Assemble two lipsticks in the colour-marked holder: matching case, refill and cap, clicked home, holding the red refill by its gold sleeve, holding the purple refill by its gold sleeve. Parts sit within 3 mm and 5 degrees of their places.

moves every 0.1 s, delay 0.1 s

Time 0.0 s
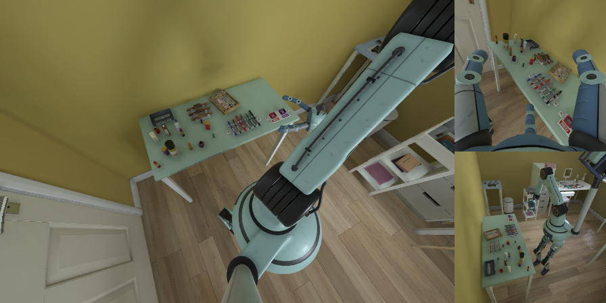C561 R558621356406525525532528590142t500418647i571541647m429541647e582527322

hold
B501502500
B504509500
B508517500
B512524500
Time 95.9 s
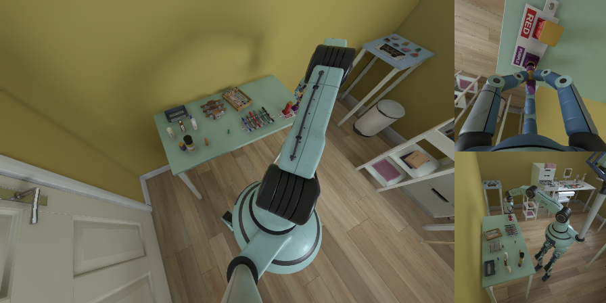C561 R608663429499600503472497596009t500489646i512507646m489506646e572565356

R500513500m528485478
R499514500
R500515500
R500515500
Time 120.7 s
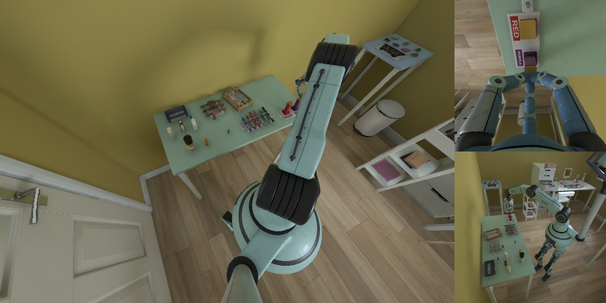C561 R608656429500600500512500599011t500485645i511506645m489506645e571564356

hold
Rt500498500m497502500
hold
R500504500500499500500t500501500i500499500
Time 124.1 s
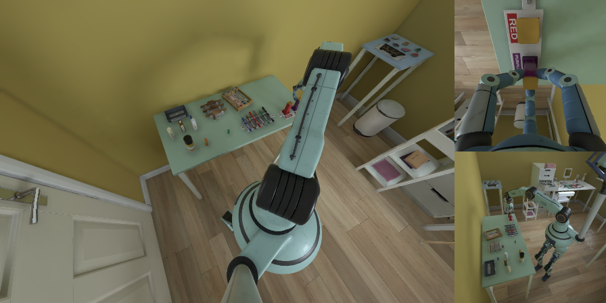C561 R608665430500600500508500600024t500480647i518511647m483510646e572569358

Rt500495500i504502500m496503500
Rt500491500i508504500m492505500
Rt500494500i506503500
Rm496502500
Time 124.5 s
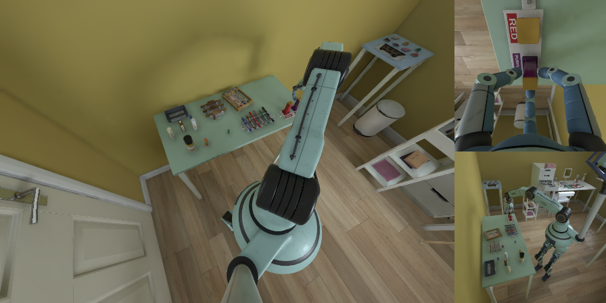C561 R608665430500600500508500600038t500472647i523514647m478513646e572569357

hold
hold
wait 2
R500490500t500493500i505503500m494503500
R500478499
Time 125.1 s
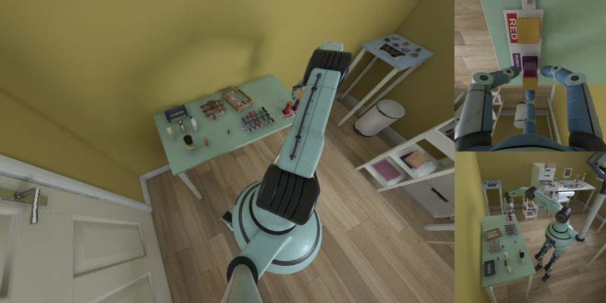C561 R608662430500600500508500600048t500467647i528516647m473516647e572568357

R499467496502500499500m495503500
R497461493504500498500
R493460486509500496500
R490463480514500494500
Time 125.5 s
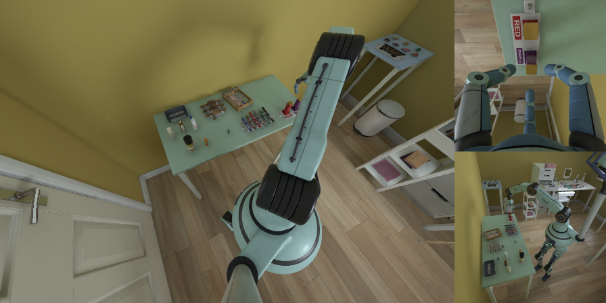C561 R607648427503600507508492599055t500464647i530518647m469518647e568550351

R489468479514500493500
R491476483511500494500
R494485489507500497500
R497492494504500498500
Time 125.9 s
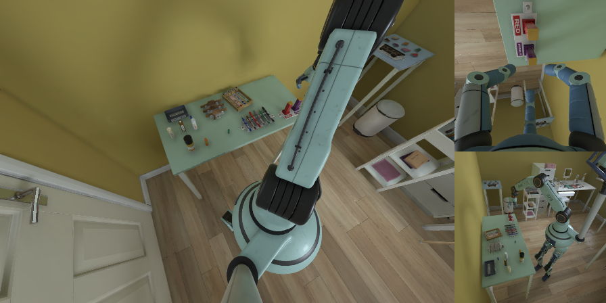C561 R603636420512596526507473596055t500464647i530518647m469518647e560530339

R499496498
R500499499
hold
hold
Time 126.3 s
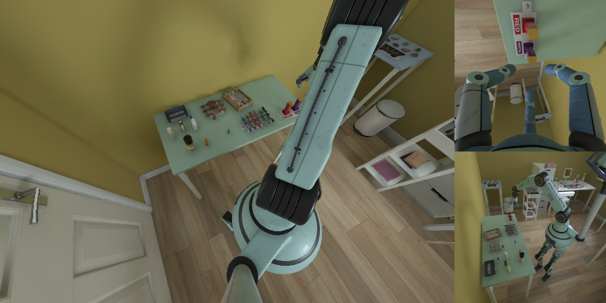C561 R603636419513596527506473596055t500464647i530518647m469518647e559529338

hold
hold
hold
hold
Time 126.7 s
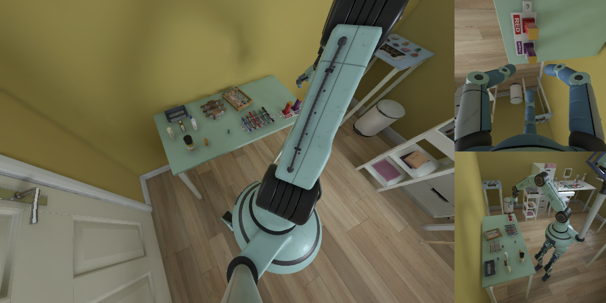C561 R603636419512596526506473596055t500464647i530518647m469518647e560529338

hold
hold
hold
hold
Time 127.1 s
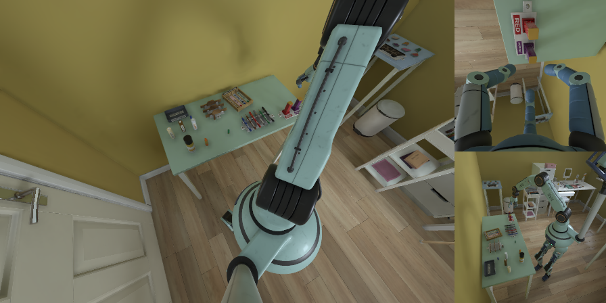C561 R603636419512596526506473596055t500464647i530518647m469518647e560529338

done
